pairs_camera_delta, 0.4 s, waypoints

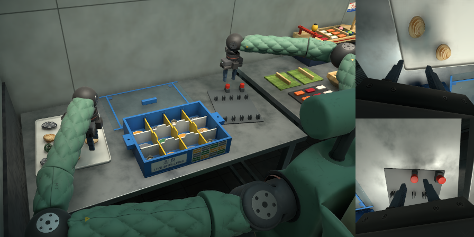R 278 -218 1665, -4 79 61, 91 -22 34, 44. L -336 93 1229, -2 79 61, -1 -61 79, 58. Base. Camera 929, 4 -79 -61

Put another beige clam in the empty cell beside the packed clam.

R: position x=+0 y=+0 z=+0 | L: position x=-90 y=+28 z=+4 rotation rx=-0.1 ry=+0.4 rz=+1.0 | base forward=+0 left=+0 turn_left=+0.0
